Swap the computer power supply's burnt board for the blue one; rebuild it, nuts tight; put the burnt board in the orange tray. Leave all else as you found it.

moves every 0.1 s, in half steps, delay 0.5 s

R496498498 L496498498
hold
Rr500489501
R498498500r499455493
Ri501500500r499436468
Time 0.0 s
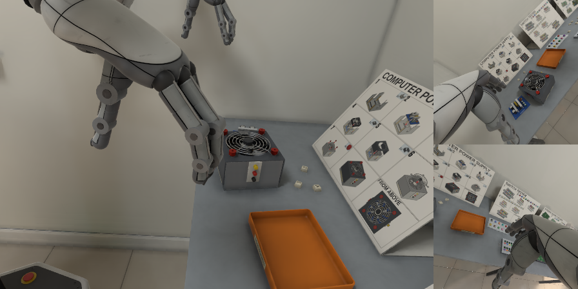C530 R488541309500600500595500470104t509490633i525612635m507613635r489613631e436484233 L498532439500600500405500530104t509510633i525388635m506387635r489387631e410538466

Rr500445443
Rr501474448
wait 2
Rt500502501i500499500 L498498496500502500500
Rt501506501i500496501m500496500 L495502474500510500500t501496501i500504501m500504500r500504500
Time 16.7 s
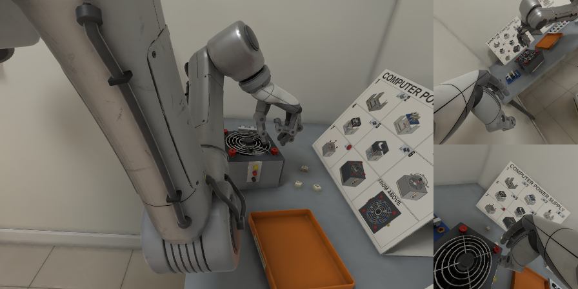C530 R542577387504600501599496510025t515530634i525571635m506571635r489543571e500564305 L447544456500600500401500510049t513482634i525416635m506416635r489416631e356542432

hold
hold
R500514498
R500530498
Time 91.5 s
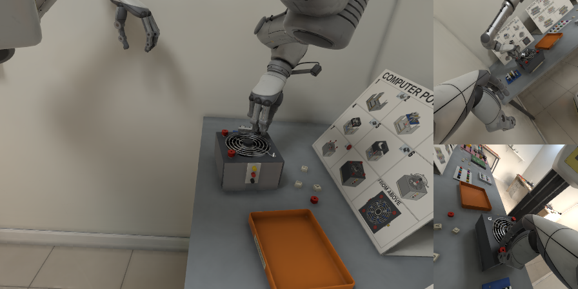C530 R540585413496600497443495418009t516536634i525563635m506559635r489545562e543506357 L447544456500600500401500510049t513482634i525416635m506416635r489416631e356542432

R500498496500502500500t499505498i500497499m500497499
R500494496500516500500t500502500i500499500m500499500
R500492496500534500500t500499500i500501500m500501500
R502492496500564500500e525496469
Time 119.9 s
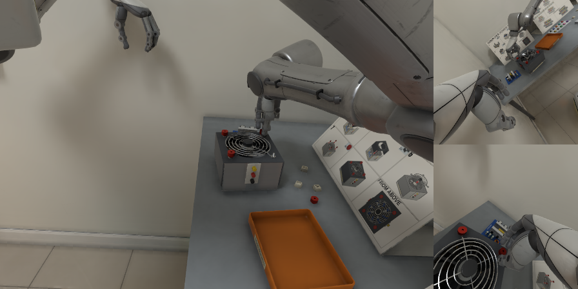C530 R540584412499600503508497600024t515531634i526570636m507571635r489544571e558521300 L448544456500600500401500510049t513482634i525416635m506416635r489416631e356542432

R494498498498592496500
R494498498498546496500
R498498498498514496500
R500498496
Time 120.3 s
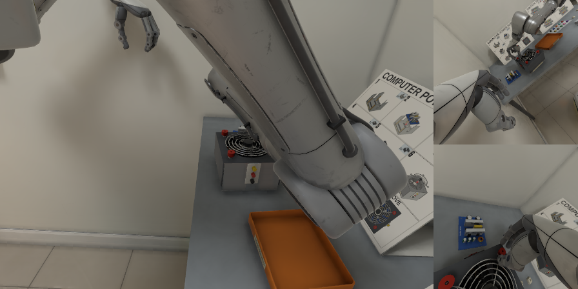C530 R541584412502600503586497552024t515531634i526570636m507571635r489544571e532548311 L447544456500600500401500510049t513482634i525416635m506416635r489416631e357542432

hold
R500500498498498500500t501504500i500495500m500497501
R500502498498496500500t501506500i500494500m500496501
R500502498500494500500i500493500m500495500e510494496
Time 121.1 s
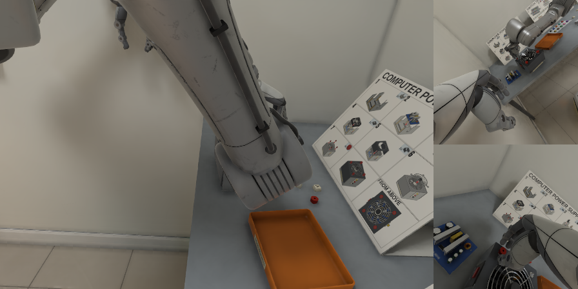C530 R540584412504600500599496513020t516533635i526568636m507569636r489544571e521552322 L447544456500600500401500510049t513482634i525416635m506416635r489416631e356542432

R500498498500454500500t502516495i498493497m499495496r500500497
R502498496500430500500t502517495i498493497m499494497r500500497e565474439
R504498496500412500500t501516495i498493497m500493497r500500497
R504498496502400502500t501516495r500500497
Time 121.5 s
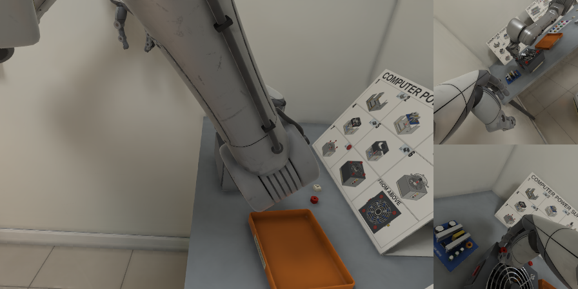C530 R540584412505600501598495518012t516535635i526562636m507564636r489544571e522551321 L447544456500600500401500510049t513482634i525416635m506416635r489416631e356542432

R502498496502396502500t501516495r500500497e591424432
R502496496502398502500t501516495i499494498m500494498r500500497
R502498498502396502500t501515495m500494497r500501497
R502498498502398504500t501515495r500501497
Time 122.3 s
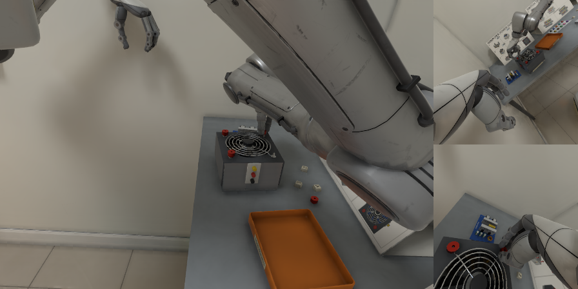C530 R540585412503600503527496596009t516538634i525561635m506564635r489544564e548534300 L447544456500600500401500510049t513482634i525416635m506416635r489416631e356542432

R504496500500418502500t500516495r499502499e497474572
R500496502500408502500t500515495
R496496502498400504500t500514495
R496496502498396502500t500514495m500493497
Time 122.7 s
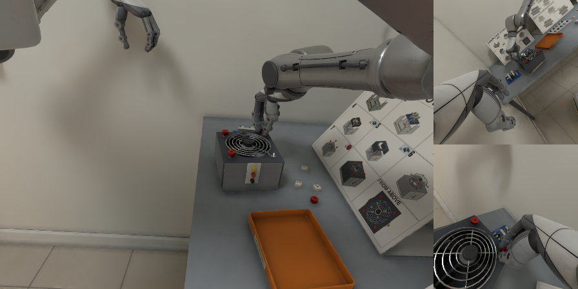C530 R540585412499600504459496591009t516537634i525560635m506563634r489545561e563509304 L448544456500600500401500510049t513482634i525416635m506416635r489416631e356542432

R494498502498396502500t500514495
R494498500498396500500t500514496
R492496500498406500500t499515495e444496610
R494496500498422500500t500515495e448492592
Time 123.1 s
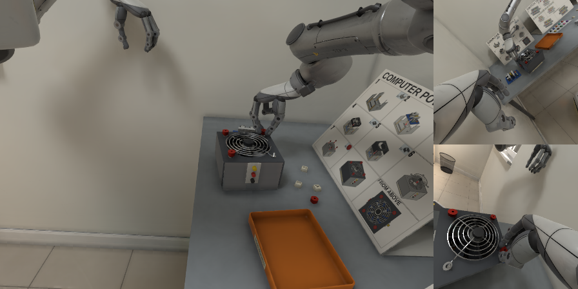C530 R541585412497600503414496552009t516538634i526561635m507564635r489547560e565500318 L447544456500600500401500510049t513482634i525416635m506416635r489416631e356542432

R496496500498450498500t500516495
R496494498498476498500t499516495
R496492496t499516495
R496492496t499516495
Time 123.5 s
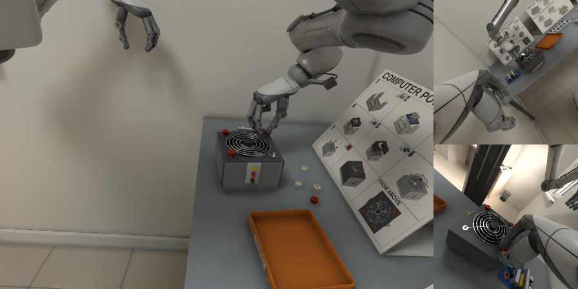C530 R541585412495600501402495481009t516537634i526560635m507563635r488547560e556503338 L448544456500600500401500510049t513482634i525416635m506416635r489416631e356542432

R498488496t499515495
R498484498t499516495
R496476498t499516495
R498472496t499515495
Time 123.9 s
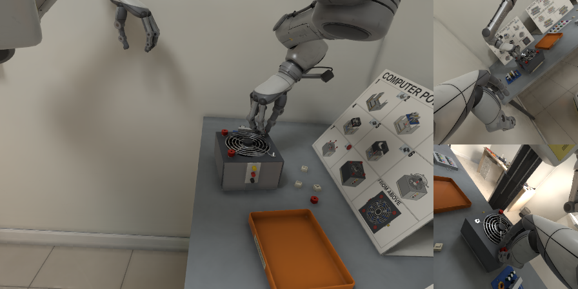C530 R540584412496600499412496452009t516537634i526560635m507563635r488547560e550502350 L447544456500600500401500510049t513482634i525416635m506416635r489416631e356542432

R500476496t499515495
R500486498t499515495
R500494498t499515495
Rt499515495
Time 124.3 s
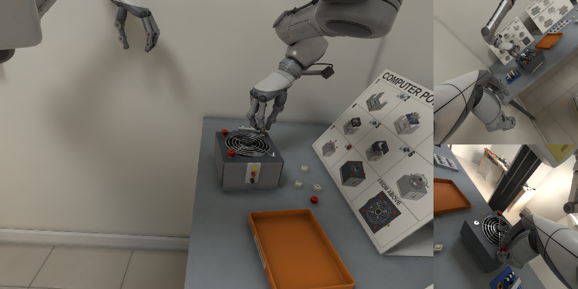C530 R540582412496600498412496452009t516537634i526560635m507564635r488547560e551501350 L447544456500600500401500510049t513482634i525416635m506416635r489416631e356542432

Rt499515495
Rt498515495
Rt498515495
Rt498515495
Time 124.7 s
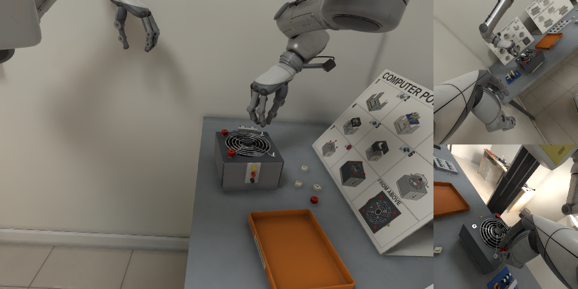C530 R540578412496600498412496452009t516538634i526560635m507564635r488547560e552499349 L447544456500600500401500510049t513482634i525416635m506416635r489416631e356542432

Rt498515495
Rt498515495
Rt498515495
Rt498515495
Rt498515495
Rt498515495
Rt498515495
Rt498515495
Rt498515495
Rt498515495i499494498
R498498498500510500500t498515495
R498498500500522500500t497515495
R498498500500532500500t497515495
R496498502500538500500t497515495e513500477
R496498502500540500500t497515495
R496498500502540502500t497514495
R496498502502540502500t497514495
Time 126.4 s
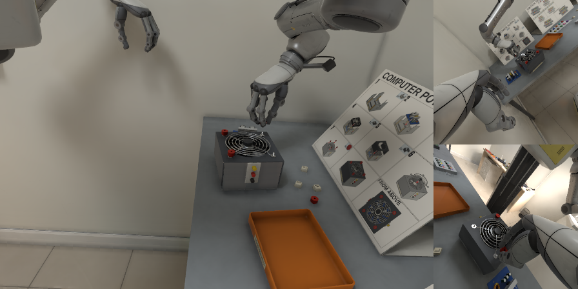C530 R540578412496600498411495454009t516538634i526561635m507564635r488547560e552499348 L447544456500600500401500510049t513482634i525416635m506416635r489416631e356542432

R496498502502540500500t497515495
R496498502502540500500t497514495e517496469
R496498502502538500500t497514495
R496496502502538500500t497514495
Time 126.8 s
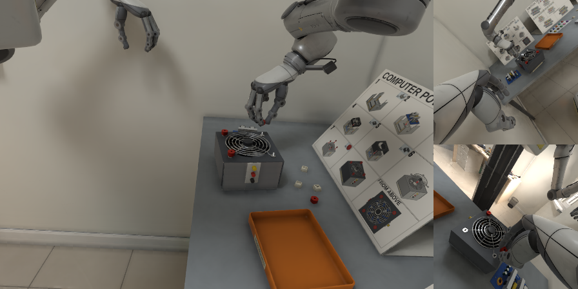C530 R539578413496600498402496478009t516538634i526560635m507564635r488547560e555499343 L447544456500600500401500510049t513482634i525416635m506416635r489416631e356542432

R496498502502540502500t497514495
R494498504502540502500t497514495
R492500508502538500500t497514495
R485498517500538500500t497514495
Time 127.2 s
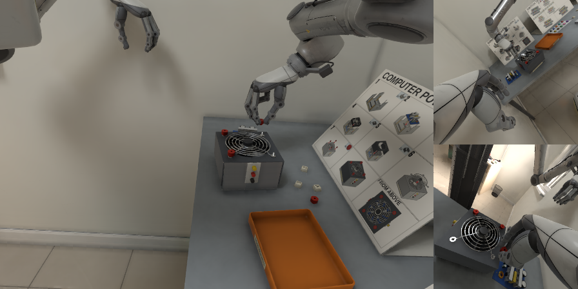C530 R539578414496600500400496507009t516538634i526561635m507564635r488547560e559499335 L447544456500600500401500510049t513482634i525416635m506416635r489416631e356542432

R477498531500538500500t497514495
R472500541502540500500t497514495
R468500543502540498500t497514496e495496518
R468500543502538498500t497514496e495490522
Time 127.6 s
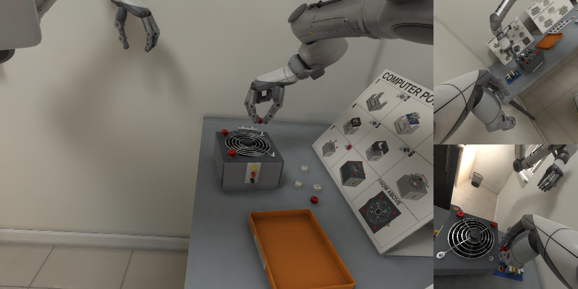C530 R538578416495600502406495535008t516538634i526561635m507564635r488547560e562499328 L447544456500600500401500510049t513482634i525416635m506416635r489416631e356542432

R470498541502538500500t497514496
R472500537502540500500t497514495
R470498537502540498500t496514495
R470498537502540498500t496514495
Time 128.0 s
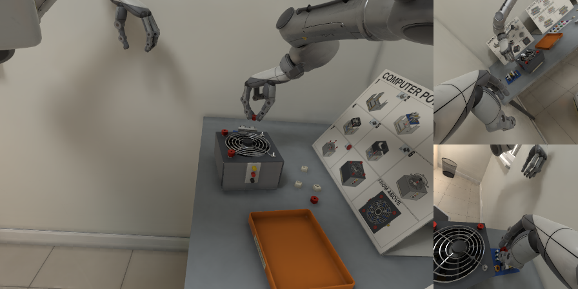C530 R533579423496600502422496563008t517538634i526561635m507564635r488547560e563498327 L447544456500600500401500510049t513482634i525416635m506416635r489416631e356542432

R470500539504540500500t496514495
R472500539504540500500t496514495
R472502539502540498500t496514495
R472500539502540498500t496514495
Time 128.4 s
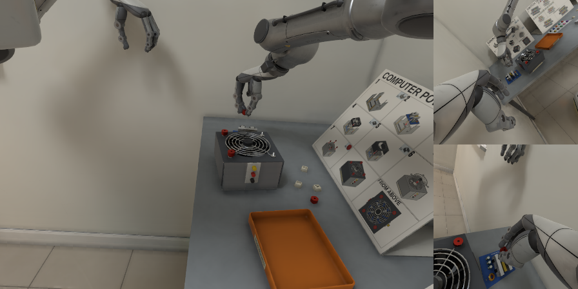C530 R528579432497600503443496582009t516538634i526561635m507564635r488547560e561498331 L447544456500600500401500510049t513482634i525416635m506416635r489416631e356542432

R472500539502540498500t496514495
R472500537500540498500t496514495
R472500537500540498500t496514495
R475504535502540498500t496514495
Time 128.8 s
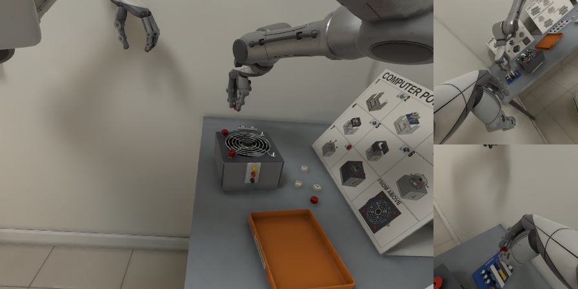C530 R522579439498600504465495594009t516538634i526561635m507564635r488547560e558506332 L447544456500600500401500510049t513482634i525416635m506416635r489416631e356542432

R477508531502540498500t496514495
R479514529500536498500t496514495
R481524525500530496500t496514495
R485548519500520496500t496514495
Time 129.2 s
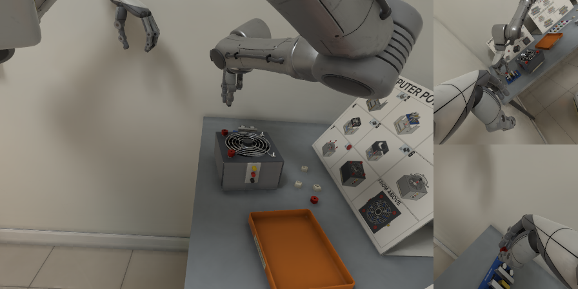C530 R517579447499600504493496600009t516538634i526561635m507564635r488547560e549518337 L447544456500600500401500510049t513482634i525416635m506416635r489416631e356542432

R490574512t496514496e455530516
R496586504t496514496e460528508
R500582498t496514495e464526505
R500564496t496514495
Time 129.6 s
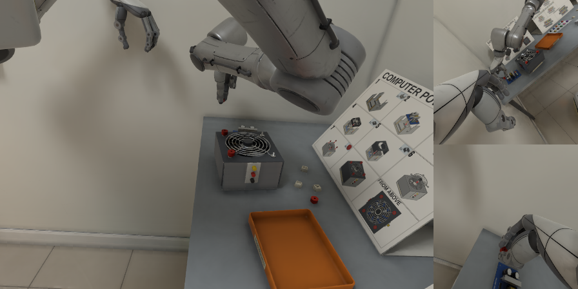C530 R512581455500600504520496598008t516538634i526561635m507564635r488547560e538527344 L447544456500600500401500510049t513482634i525416635m506416635r489416631e356542432

R500548496t496514495
R500534496t496514495
R502524498t496514495
R500514498t495514495
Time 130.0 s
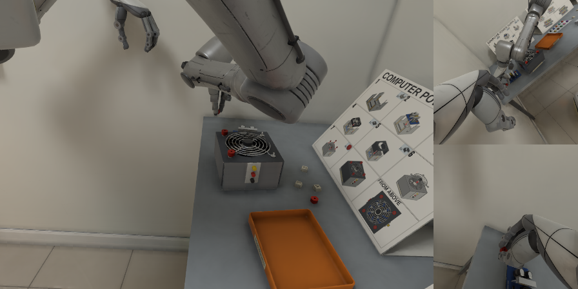C530 R510594458501600504529496596009t516538634i526560635m507564635r488547560e528533347 L447544456500600500401500510049t513482634i525416635m506416635r489416631e356542432

Rt495514495
Rt495514495
R502498496t495514495
Rt495514495
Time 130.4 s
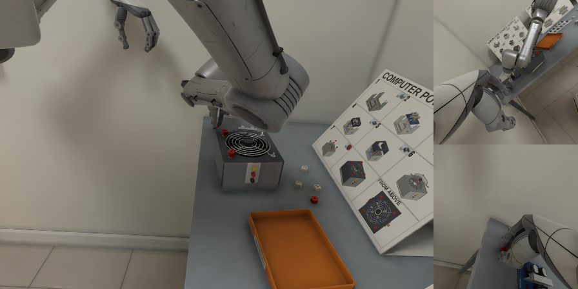C530 R510605458502600504529496596009t516538634i526560635m507564635r488547560e523537348 L447544456500600500401500510049t513482634i525416635m506416635r489416631e356542432

Rt495514495
Rt495514495
Rt495514495
R502498496t495514495
Rt495514495
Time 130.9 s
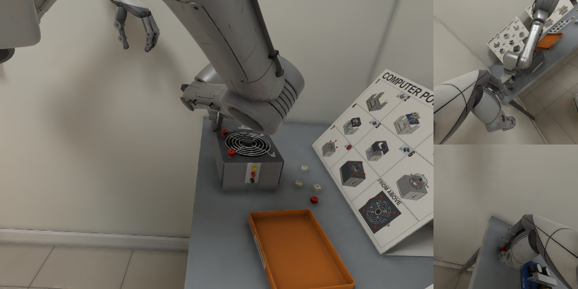C530 R510607458502600504528495596009t516538634i526560635m507564635r488547560e522538348 L447544456500600500401500510049t513482634i525416635m506416635r489416631e356542432

Rt495514495
Rt495514495
Rt496510497i499496499m500494498
Rt499503499i500499499m500498499
Rt500499500i500501500m500501500
hold
Ri500501500m500501500
Rt500499500i500501500m500501500
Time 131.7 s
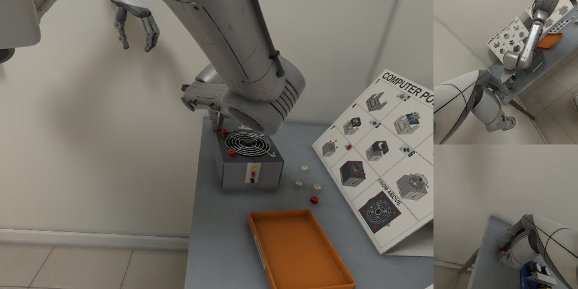C530 R510607458502600504529495596009t516538634i526560635m507564635r488547560e522538347 L447544456500600500401500510049t513482634i525416635m506416635r489416631e356542432

Rt500497500i500504500m500503500
Rt499493500i500510500m500507500r500498504
Ri499509500m500506500r501497507
Rt499497500i499505500m500502500r501497507
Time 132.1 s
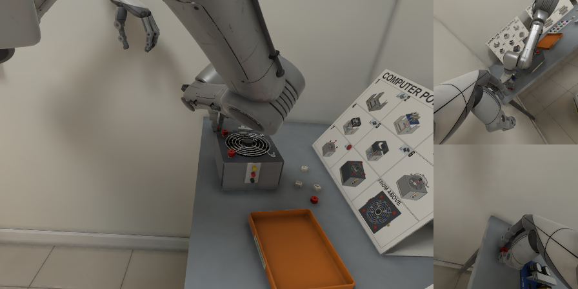C530 R510607458502600504529495596012t516536634i526562635m507566635r488547560e522538347 L447544456500600500401500510049t513482634i525416635m506416635r489416631e356542432

R500494498r501499507
R500480498
R500464498r500500503
R498456498
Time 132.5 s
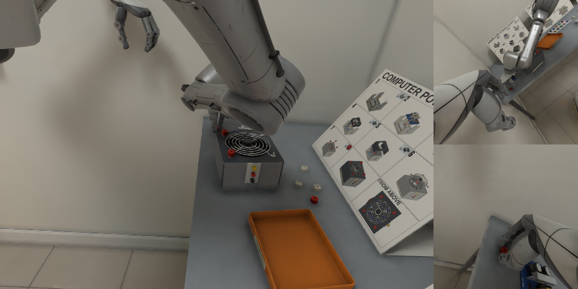C530 R510607458502600504529495596018t516533634i526566635m507569635r488547561e522538347 L447544456500600500401500510049t513482634i525416635m506416635r489416631e356542432

R498452496
R500440498r500500501e526476505
R502426498e532468507
R500414498e532464509
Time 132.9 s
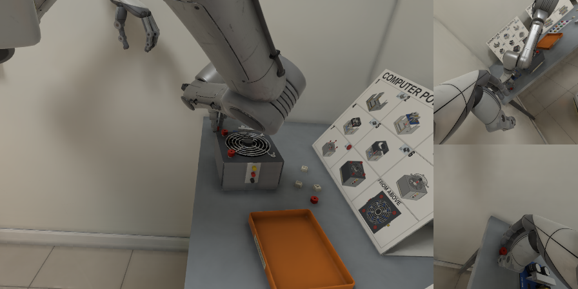C530 R510606458502600504529495596025t515530634i526571635m507571635r490544570e523537347 L447544456500600500401500510049t513482634i525416635m506416635r489416631e356542432

R500408498e530464511
R498414498e526466511
R500428498e519470513
R500448498e514476511
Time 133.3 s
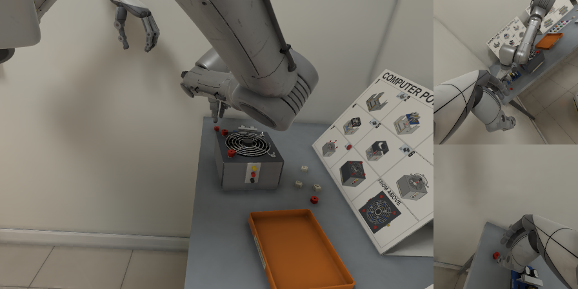C530 R510596458502600505529495596025t515530634i526571635m507571635r489544571e527534347 L447544456500600500401500510049t513482634i525416635m506416635r489416631e356542432

R500464496
R500480496
hold
hold
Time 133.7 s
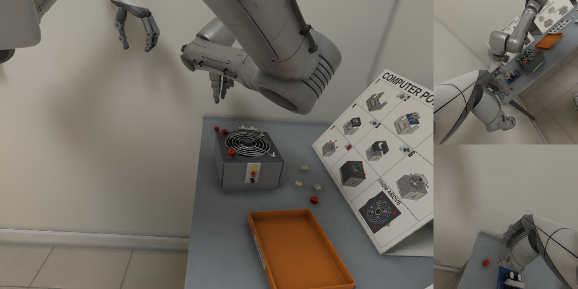C530 R510578458502600505529495596025t515530634i526571635m507571635r489544571e534528348 L447544456500600500401500510049t513482634i525416635m506416635r489416631e356542432

hold
R498500496500502500500
R492502490500506500500e486516495
R483504475502512498500e471540487
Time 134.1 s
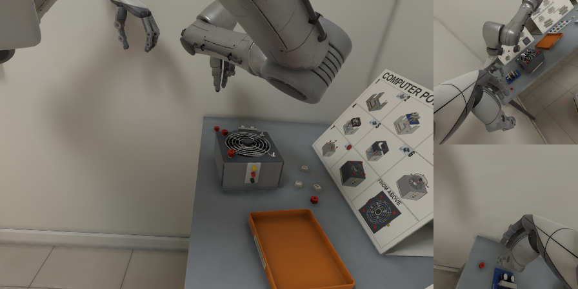C530 R510571458502600504529495596025t515530634i526571635m507571635r489544571e536524349 L447544456500600500401500510049t513482634i525416635m506416635r489416631e356542432

R478506459502522498500e455566474
R480504441504532498500e436586461
R491498424504546498500e418596451
R506494404504558498500e404594444
R521494387502566500500e398588440
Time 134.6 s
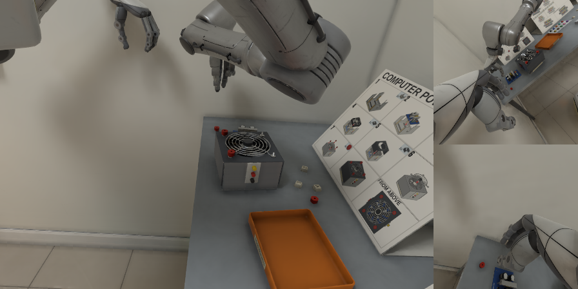C530 R509571457502600504531495595025t515530634i526571635m507571635r489544571e534528348 L447544456500600500401500510049t513482634i525416635m506416635r489416631e356542432

R531494373500572502500e396576442
R533498369496570502500e402560448
R529502381492562502500e418542459
R520504407492548502500e441524474
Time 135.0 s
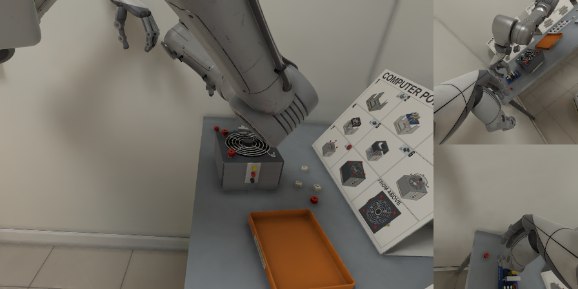C530 R506571447504600507550493586025t515530634i526571635m507571635r490544571e523542341 L447544456500600500401500510049t513482634i525416635m506416635r489416631e356542432

R510502444494528500500e466512489
R503500476
hold
hold
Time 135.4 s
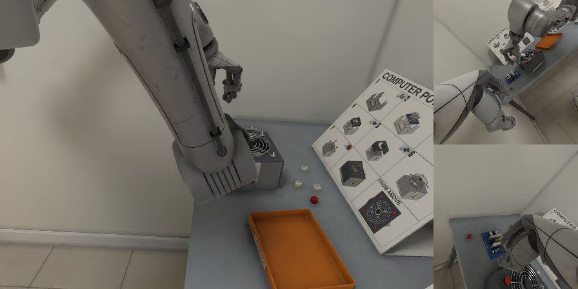C530 R512570419504600505587494548025t515530634i526571635m507571635r490544571e499560325 L447544456500600500401500510049t513482634i525416635m506416635r489416631e357542432

hold
R500514496
R500528498
R500530496
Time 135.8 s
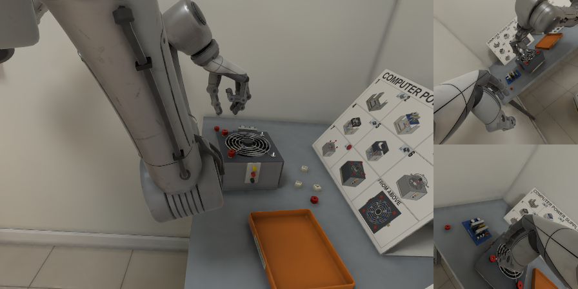C530 R514570410504600502594496533025t515530634i526571635m507571635r490544571e494562323 L447544456500600500401500510049t513482634i525416635m506416635r489416631e357542432

R500522498
R500514498
hold
hold
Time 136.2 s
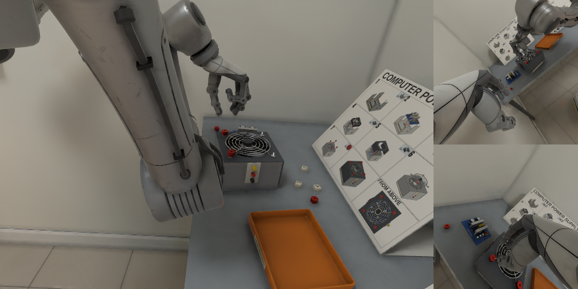C530 R514571410504600502594495533025t515530634i526571635m507571635r490544571e494562322 L447544456500600500401500510049t513482634i525416635m506416635r489416631e357542432

hold
hold
hold
hold
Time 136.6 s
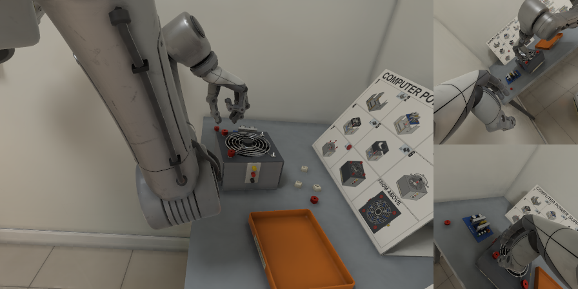C530 R514577410504600501594495533025t515530634i526571635m507571635r490544571e493563320 L447544456500600500401500510049t513482634i525416635m506416635r489416631e357542432

R500516496
R502530496
R502534496
R500526498
R500516498
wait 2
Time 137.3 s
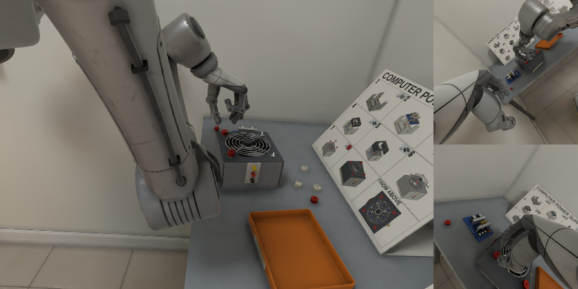C530 R514578410504600501594495533025t515530634i526571635m507571635r490544571e493563320 L447544456500600500401500510049t513482634i525416635m506416635r489416631e357542432

hold
R500500498t500503500i500497500m500496500
R500502498500496500500t501504500i500496500m500495500
R500502498500494500500t501504500i500496500m500495500e512498496
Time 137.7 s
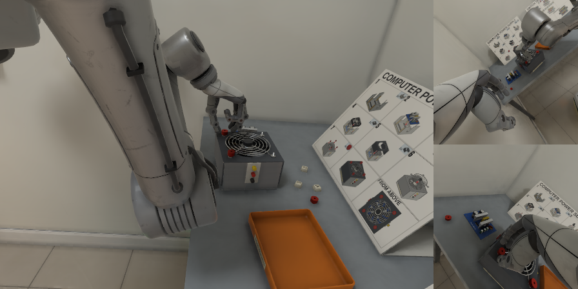C530 R514584409504600501594495533025t515530634i526571635m507571635r490544571e492564317 L447544456500600500401500510049t513482634i525416635m506416635r489416631e357542432

R500500496500494500500t501504500i500495500m500495500e514498497
R500498496500492500500t501503500i500496500m500495500
R500498498500484500500t500499500i500495500m500496500
R500498498502464500500t500501500i500499500m500499500e541496472
R502498498502442500500t500505499i500499500m500498499r500500499e578486453
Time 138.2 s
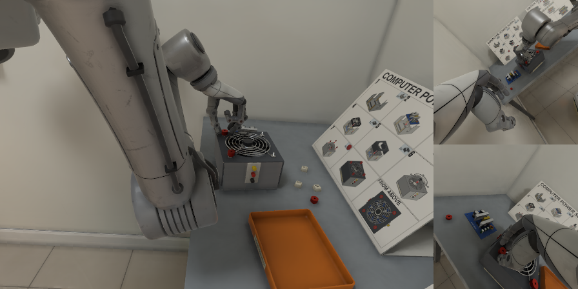C530 R514585410504600501594495534019t516533634i526568635m507567635r490544571e493564317 L447544456500600500401500510049t513482634i525416635m506416635r489416631e357542432

R502500496500418502500t501509498i499498499m500497498r500500497
R502498496500402502500t501510497i499497498m500496498e619460435
R500498498502394502500t501510497i499497498r500500497
R500498498502394502500t500510497i499496498r500500497
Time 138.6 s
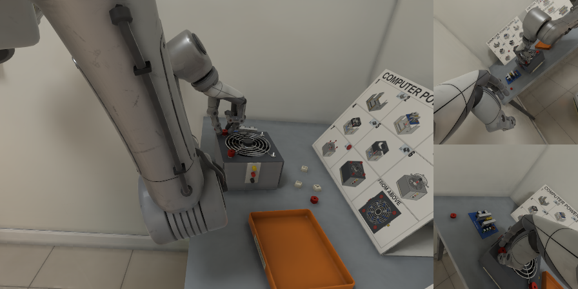C530 R514584410505600501590495543013t516534634i526563635m507562636r490544571e495564315 L447544456500600500401500510049t513482634i525416635m506416635r489416631e357542432

R500498498500394502500t500509497r500500497
R500498498500394504500t500509497r500500497
R500496498500392504500t500509497i500496499r500500497
R500496498500394504500t500509497r500501497
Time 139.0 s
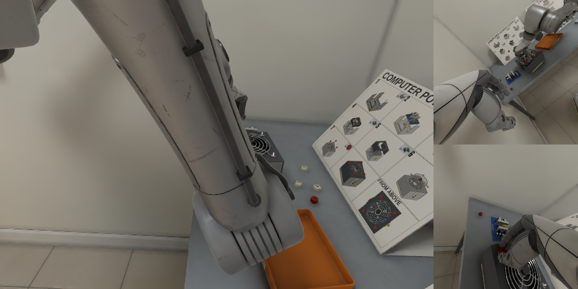C530 R514585409503600503550496587010t516536634i525563635m507562635r490544569e514559304 L447544456500600500401500510049t513482634i525416635m506416635r489416631e357542432

R502498498500394504500t500509497r500501497
R502498498500394504500t500509498e550396594
R502496498498396504500t500508498m499496498r500501498
R498496498498394504500t499507499m499495498
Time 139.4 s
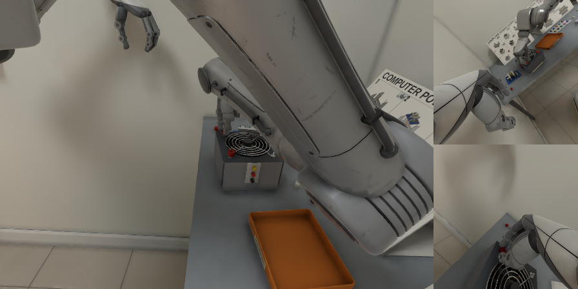C530 R514585410500600503466497594010t516536634i525563634m507562635r490544565e547535301 L448544456500600500401500510049t513482634i525416635m506416635r489416631e356542432

R498498498498392502500t499507498r499501499
R498498498498392502500t499507498r499501499
R498496498498392500500t499508497
R498496498498392500500t499508497e447476614
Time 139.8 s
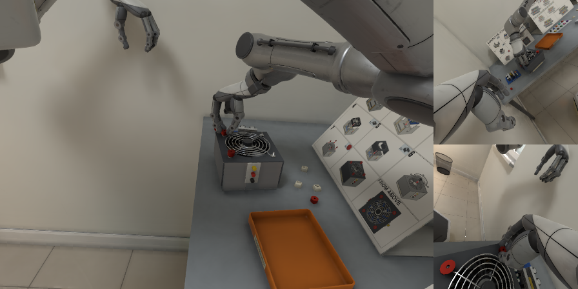C530 R514585409498600503416497553009t517538633i526564635m507562635r490545562e559516313 L447544456500600500401500510049t513482634i525416635m506416635r489416631e356542432

R498498498496392498500t499509497i499495498e444470608
R500498498496396498500t499509498i499495499
R500498496498412498500t499509498
R500498496498432498500t499509498e464486549
